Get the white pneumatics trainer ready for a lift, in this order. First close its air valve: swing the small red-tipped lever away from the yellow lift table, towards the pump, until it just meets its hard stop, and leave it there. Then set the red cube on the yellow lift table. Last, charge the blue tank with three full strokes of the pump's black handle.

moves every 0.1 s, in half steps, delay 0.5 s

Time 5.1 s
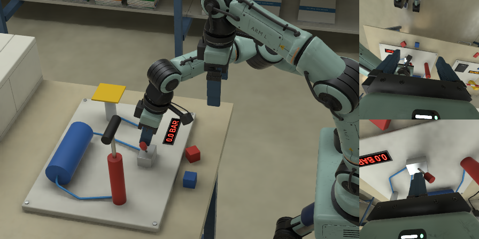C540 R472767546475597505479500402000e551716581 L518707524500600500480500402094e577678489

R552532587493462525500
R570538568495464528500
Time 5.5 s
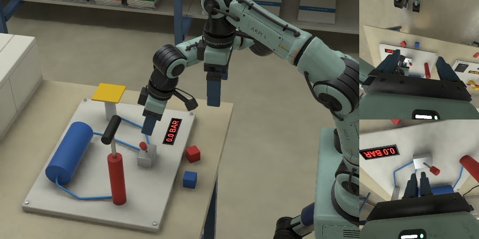C540 R473760553471596501488497401027e553711590 L518707524500600500480500402094e577678489

R614524502500468535500
R620518486501466534500
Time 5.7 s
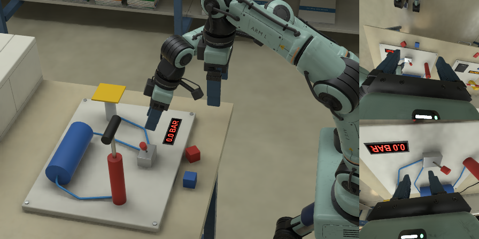C540 R476761561466594495498494400047e557705602 L518707524500600500480500402094e577677489

R620510467500466530500
R614504450498466527500
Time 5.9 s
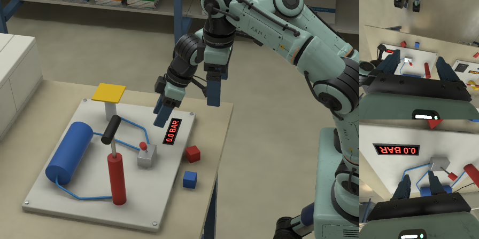C540 R481764567459590490509493401047e565700612 L518707524500600500480500402094e577677489

R581512440497468519500
R543524438497472514500
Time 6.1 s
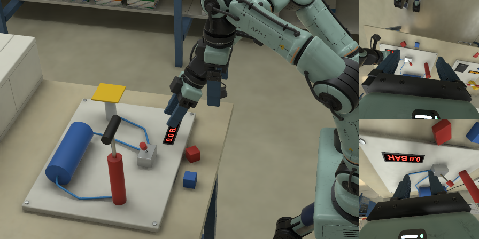C540 R488765569453587487516494402047e574694618 L518707524500600500480500402094e577677489

R510530450497480508500
R493526468
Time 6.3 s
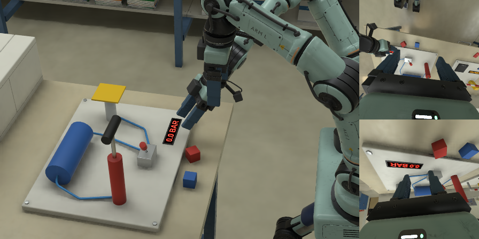C540 R497767568445582482525496403047e583688620 L518707524501600500480500402094e577677489

R489516485497496503500
hold
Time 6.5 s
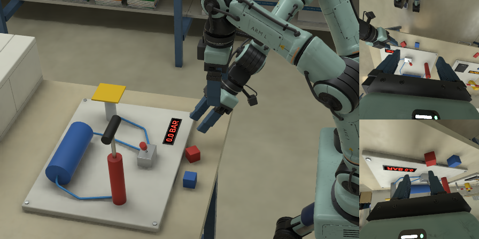C540 R508767564439576475537499407047e591683619 L518707524500600500480500402094e577677489

hold
hold
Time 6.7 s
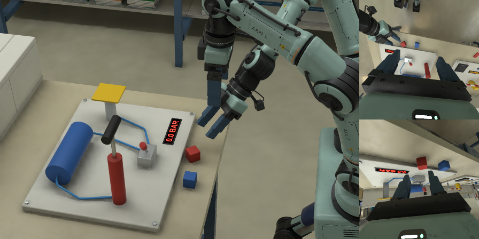C540 R512769559439573470544500410047e593682618 L518707524500600500480500402094e577677489

hold
hold
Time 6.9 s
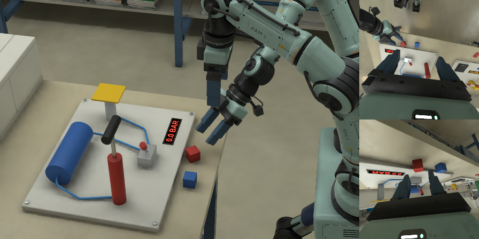C540 R511771556439572468547500412047e589684618 L518707524500600500480500402094e577677489

R492508497
R484516494e473520507
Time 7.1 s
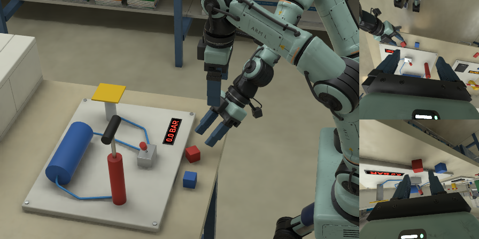C540 R511772556438572467547500412047e588684619 L518707524500600500480500402094e577677489

R471532488
R463542483500498500500
R462544481
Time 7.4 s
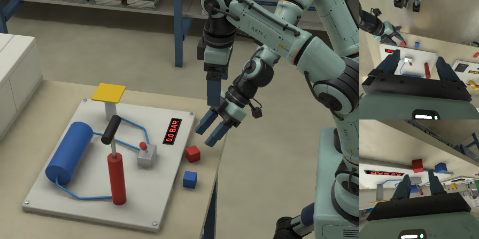C540 R510772556438572467547500412047e588685619 L518707524500600500480500402094e577677489

R466538482
R477526488
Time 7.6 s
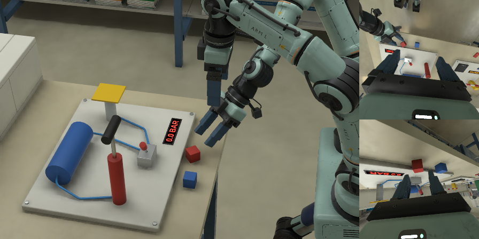C540 R510772556438572467547500412047e587685619 L518707524500600500480500402094e577677489

R485516491
R492508497
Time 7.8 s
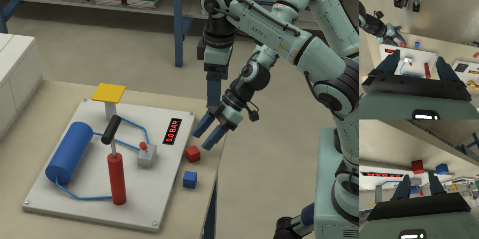C540 R508775555438572467547500412047e584687619 L518707524500600500480500402094e577678489

hold
hold
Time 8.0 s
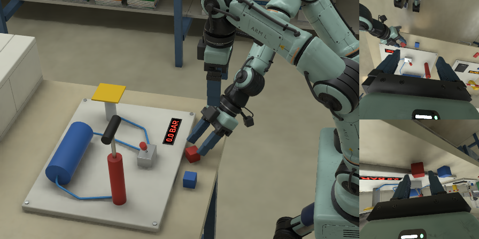C540 R504779553439572467547500412047e579691620 L518707524500600500480500402094e577678489

R500500500500500500460
R500500500500500500460
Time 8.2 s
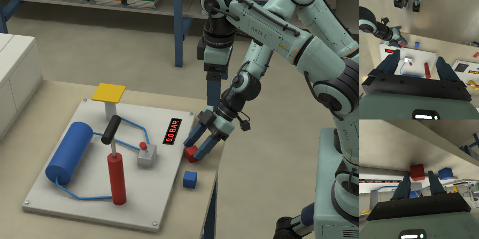C540 R503781552439572467548500412047e575694620 L518707524500600500480500402094e577678489

R500500500500500500464
hold
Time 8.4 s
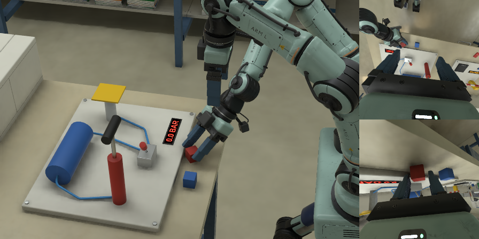C540 R502782552439572467548500412047e574695620 L518707524500600500480500402094e577678489

hold
hold
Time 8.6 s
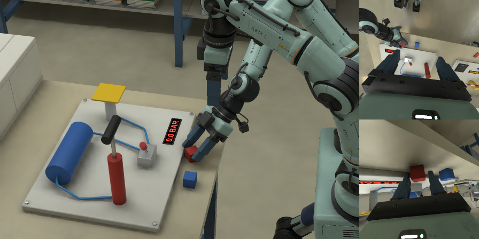C540 R502782552439572467547500412047e573695620 L518707524500600500480500402094e577678489

R500480500
R496458502502502499500
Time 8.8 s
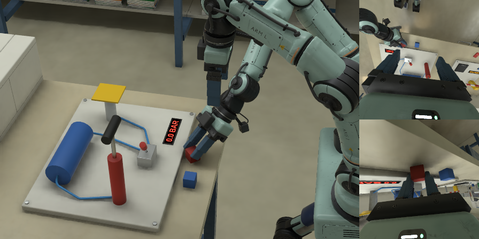C540 R502782552439572467547500412031e573695620 L518707524500600500480500402094e577678489

R484426509502504499500
R471406519500506500500
R449398532500508500500
R428402545498510501500
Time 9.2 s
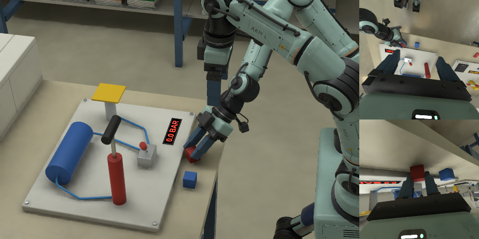C540 R502782552439572467547500412031e573695620 L518707524500600500480500402094e577678489

R411418557500510500500
R400434566500510500500
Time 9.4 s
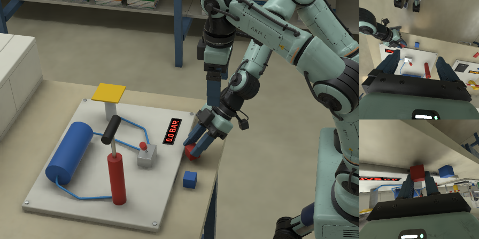C540 R501778552439572467547500412031e575693619 L518707524500600500480500402094e577678489

R395444570500510500500
R391448572500512500500
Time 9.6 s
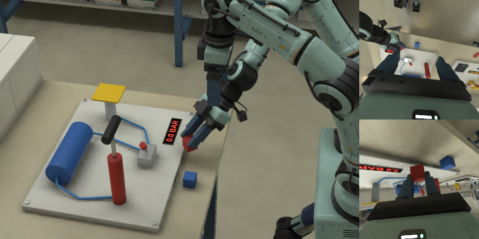C540 R499770554438572469545500411031e579689617 L518707524500600500480500402094e577678489

R389450573500512500500e446550516
R389452573500512500500e441556510
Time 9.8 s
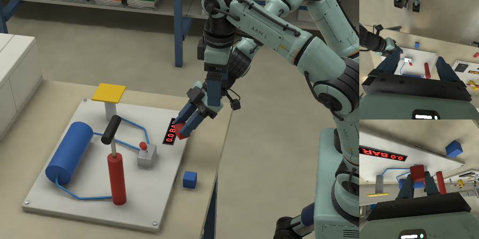C540 R493762557437572471543500410031e582687617 L518707524500600500480500402094e577678489

R388452573500512500500
R388454573499514503500
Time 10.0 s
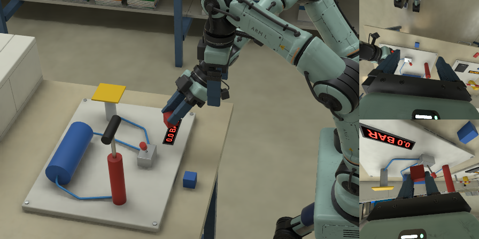C540 R485757563436572472540500408031e581689619 L518707524500600500480500402094e577678489

R389460573499514503500
R394474568501514502500
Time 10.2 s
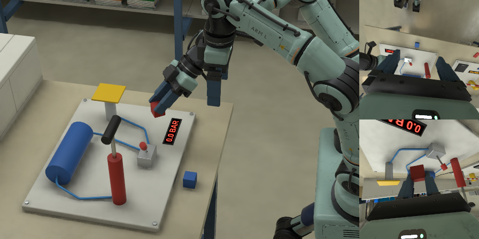C540 R478754567436572474538500407031e577692621 L518707524500600500480500402094e577678489

R412502559501512502500
R434528545501510502500
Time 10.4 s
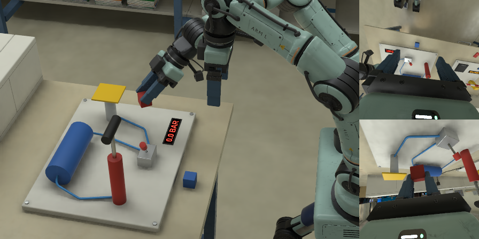C540 R466749574435572476534500406031e572697622 L518707524500600500480500402094e577678489

R460538528501508502500
R480534515
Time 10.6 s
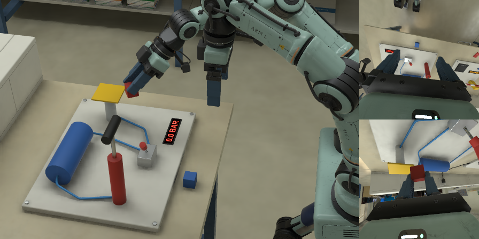C540 R459746579435572478532500405031e567702621 L518707524500600500480500402094e577678489

R493522505
R498510501
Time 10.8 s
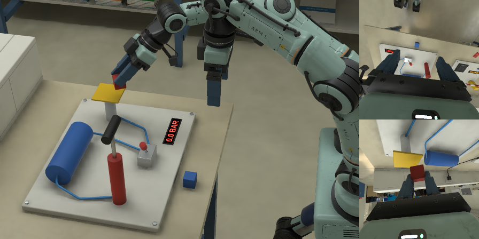C540 R449743586433572481527500404031e561707618 L518707524500600500480500402094e577678489

hold
hold
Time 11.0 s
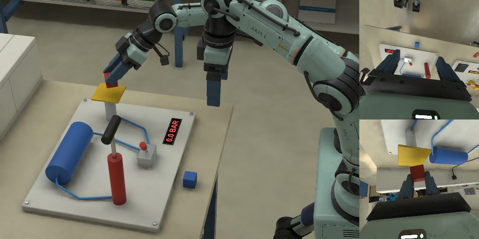C540 R443745590433572483525500403031e556713615 L518707524500600500480500402094e577678489

R500508500
R500514500
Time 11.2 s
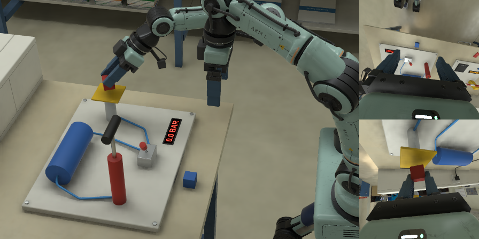C540 R442748591432572484524500403031e555715614 L518707524500600500480500402094e577678489

R498520501
R498518501
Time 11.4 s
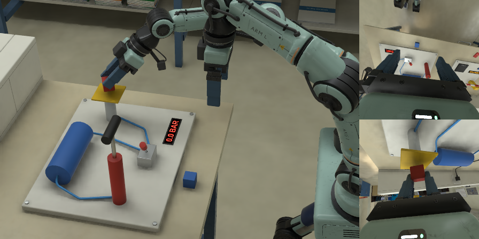C540 R442749591432572484523500403031e555715614 L518707524500600500480500402094e577678489

R498514501
R501510502500500500523
hold
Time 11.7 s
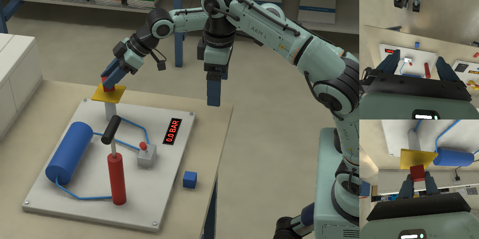C540 R442749591432572484523500403031e555715614 L518707524500600500480500402094e577678489

hold
R500500500
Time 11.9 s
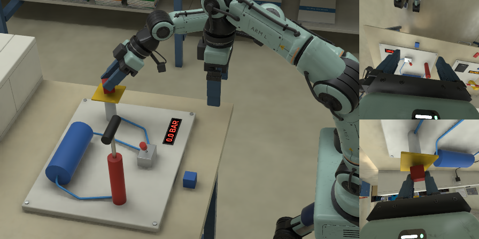C540 R442751591432572484523500403031e555715615 L518707524500600500480500402094e577678489

hold
hold
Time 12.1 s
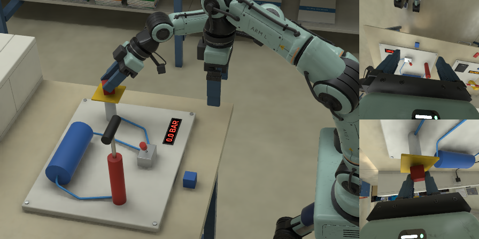C540 R441752591432572484523500403032e555716615 L518707524500600500480500402094e577678489

R512488502 L481500495500500506460
R526474504 L459502491502500510460
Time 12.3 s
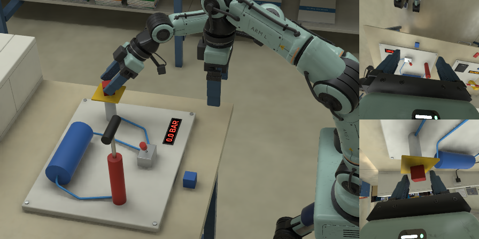C540 R442753591432572484523500403054e555716615 L518707524500600500480500402094e577678489

R546454511 L428504483504500520460
R563442515500500500540 L404504478506500526460
R578438521e571432546 L384506471507500532460
R591442525e583430548 L374504468508500534477
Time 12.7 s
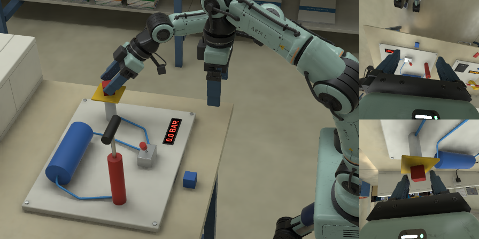C540 R442753591432572484523500403054e555716615 L518707524500600500480500402094e577678489

R601454529 L368504469507500536500
R608468530 L366504470507500536500
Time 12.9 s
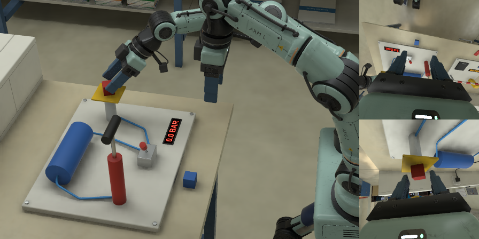C540 R444750591432572484523500403054e556714616 L514707523497600500480500402053e577678489

R611478531 L365504468507500536500
R606486531 L367504467507500536500
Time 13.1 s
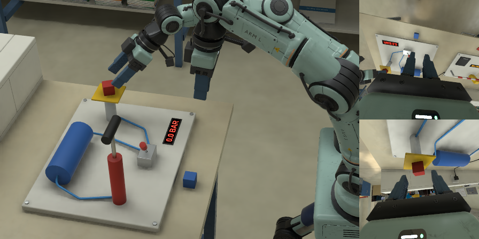C540 R449745593432571484523500403077e560709619 L506708521490599502480500402012e575678490

R593490526 L369508468507500536500
R579494523 L375512472507500536500
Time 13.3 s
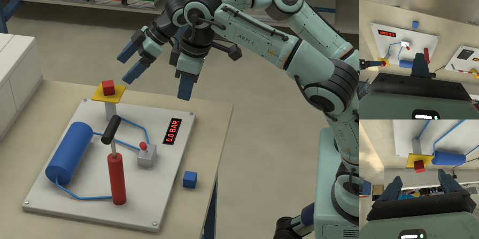C540 R456741595432571484523500403094e567703623 L496708519481598504480500402000e573679491

R558494515 L393522478507500532500
R540496512 L415530484506500526500
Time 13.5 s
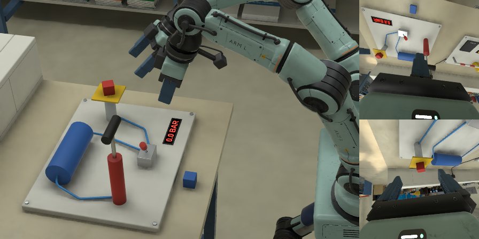C540 R465738597432571484523500403094e575697627 L485709516471596506480500402000e569680492

R522498506 L444532491503500518500
L466528497503500512500
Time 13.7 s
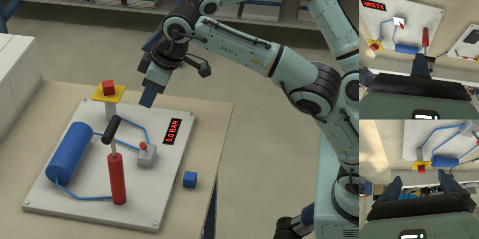C540 R474737600432571484523500403094e584692629 L474709514462592508479500402000e565682493

L485518500
L494508500502500504500
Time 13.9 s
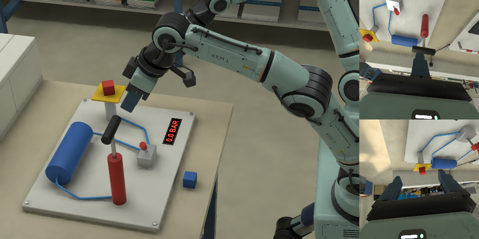C540 R480736602432571484523500403094e592687628 L464710511453588510479500402000e561685493

hold
hold
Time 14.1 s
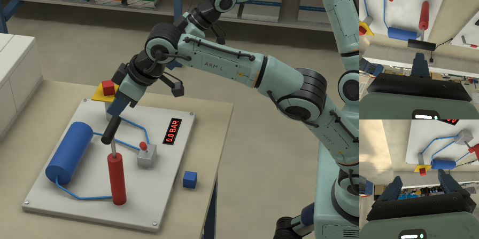C540 R484736603432571484523500403094e596685628 L457713510447584511479500402000e559686493

hold
L501530502
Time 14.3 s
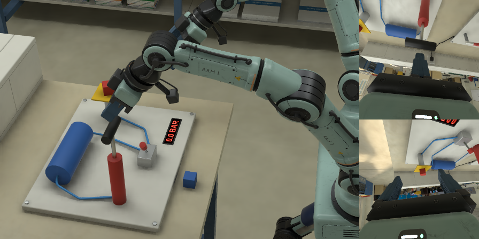C540 R484736603432572484523500403094e597685627 L455715510445583512479500402000e559687492

L501558502
L501586502
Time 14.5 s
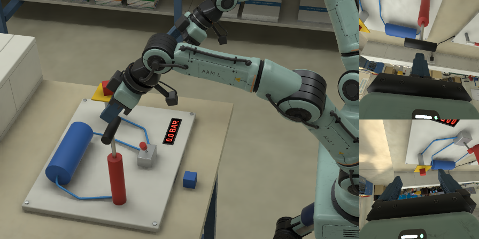C540 R484736603432572484523500403094e597685627 L454716510444582512479500402000e559687492

L500594500
L500592500
L500580500
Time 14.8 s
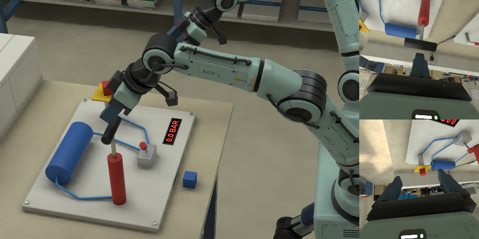C540 R484736603432572484523500403094e597685627 L454716510444582512479500402000e559687492

L500560500
hold
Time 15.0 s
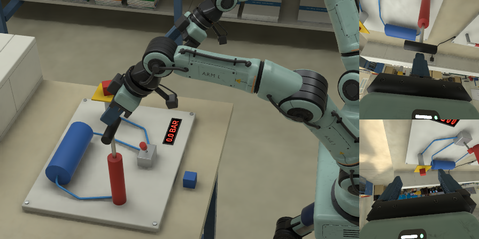C540 R484736603432572484523500403094e597685627 L454719510444582512479500402000e560686491

L500506500
L500476500
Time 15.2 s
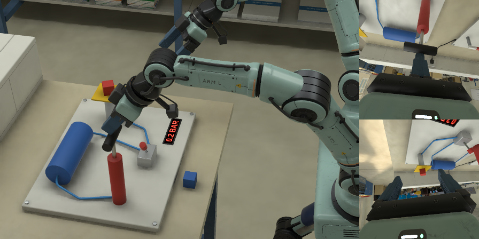C540 R484736603432572484523500403094e597685627 L454724510443582512479500402000e561686490

L500442500
L500420500
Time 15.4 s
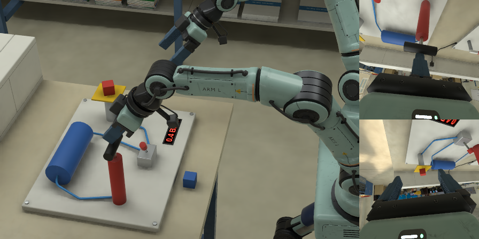C540 R484736603432572484523500403094e597685627 L454733510443581512479500402000e561685489

L500412500
L500418500
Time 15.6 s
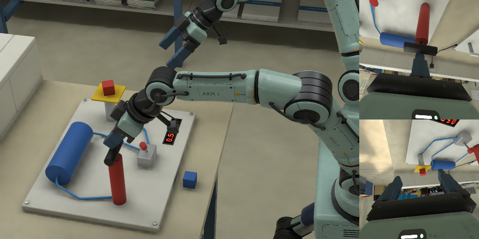C540 R484736603432572484523500403094e597685627 L454736510443581512479500402000e561685489

L498440501
L498466501
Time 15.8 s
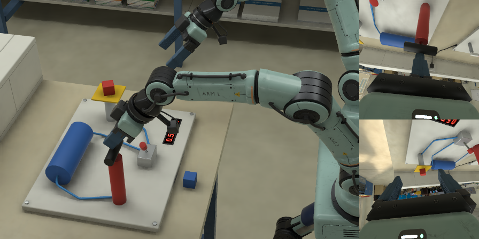C540 R484736603432572484523500403094e597685627 L454735510443581512479500402000e561685489

L498506501
L500540500
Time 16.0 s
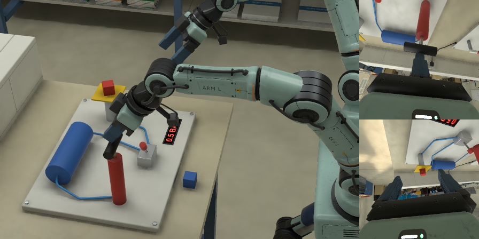C540 R484736603432572484523500403094e597685627 L454729510444582512479500402000e561685490

L500572500
L500590500
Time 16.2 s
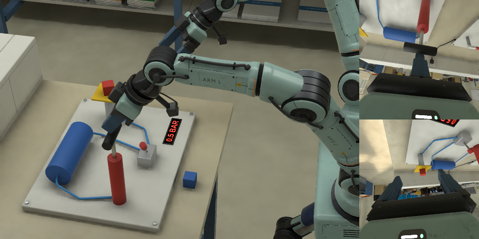C540 R484736603432572484523500403094e597685627 L454723510444582512479500402000e560686491

L500592500
L500580500
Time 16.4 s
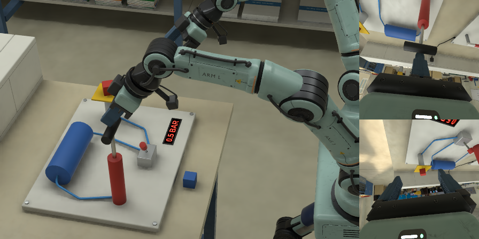C540 R484736603432572484523500403094e597685627 L454718510444582512479500402000e560686491

L500558500
L500536500
